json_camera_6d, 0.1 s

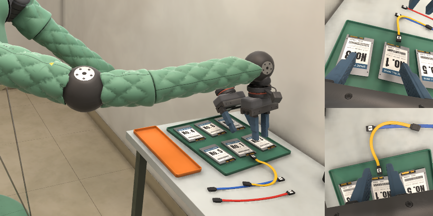R 294 80 1233, 8 96 26, -83 21 -52, 28. L 271 62 1380, 37 87 -32, -83 16 -53, 80. Camera 671, 10 -90 -42
{"right": {"position": [0.294, 0.080, 1.233], "rotation": [0.551, 0.171, -0.817, -0.830, 0.208, -0.517], "gripper": 0.028}, "left": {"position": [0.271, 0.062, 1.380], "rotation": [0.415, -0.464, -0.783, -0.830, 0.159, -0.534], "gripper": 0.080}}

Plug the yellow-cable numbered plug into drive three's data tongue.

{"right": {"position": [0.294, 0.097, 1.253], "rotation": [0.553, 0.209, -0.807, -0.833, 0.167, -0.527], "gripper": 0.028}, "left": {"position": [0.291, 0.060, 1.395], "rotation": [0.429, -0.467, -0.773, -0.816, 0.168, -0.554], "gripper": 0.080}}
